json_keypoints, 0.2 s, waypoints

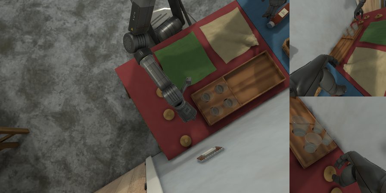R 499 -411 841, 0 0 -100, 99 17 0, 23, tips 15 28 125, 23 66 126, 7 66 125, -10 41 66, -22 39 60. L 375 183 977, 0 0 -100, -79 61 0, 68, tips 15 -6 124, 24 -88 125, 6 -88 125, -10 -40 67, -21 -39 60. Base. Camera 454 -646 2057, -12 11 -99, 66 75 0
{"right": {"points": [499.2, -411.2, 961.2, 477.9, -415.1, 841.2, 520.5, -407.7, 841.2], "thumb": [15.1, 27.7, 124.5], "index": [23.3, 65.8, 125.8], "middle": [6.6, 66.1, 125.1], "ring": [-9.8, 40.6, 66.0], "little": [-21.5, 39.2, 60.0]}, "left": {"points": [374.2, 183.0, 1097.0, 339.9, 209.9, 976.9, 409.4, 156.5, 977.1], "thumb": [15.1, -5.7, 124.4], "index": [23.6, -88.4, 125.4], "middle": [6.4, -88.3, 125.3], "ring": [-9.6, -40.1, 66.5], "little": [-21.4, -39.4, 60.0]}, "base": [0.0, 0.0, 0.000]}

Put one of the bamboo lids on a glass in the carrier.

{"right": {"points": [499.9, -411.8, 938.5, 479.3, -415.8, 818.5, 520.6, -408.6, 818.5], "thumb": [15.2, 29.1, 124.5], "index": [23.3, 63.9, 125.9], "middle": [6.6, 65.3, 124.8], "ring": [-9.8, 40.4, 65.2], "little": [-21.3, 38.8, 59.6]}, "left": {"points": [374.4, 183.8, 1096.7, 340.3, 210.0, 976.5, 409.9, 157.2, 977.0], "thumb": [15.3, -5.4, 124.4], "index": [24.0, -88.7, 125.4], "middle": [6.1, -88.0, 125.3], "ring": [-9.8, -40.2, 66.2], "little": [-21.2, -39.4, 60.1]}, "base": [-0.3, -0.2, 0.000]}
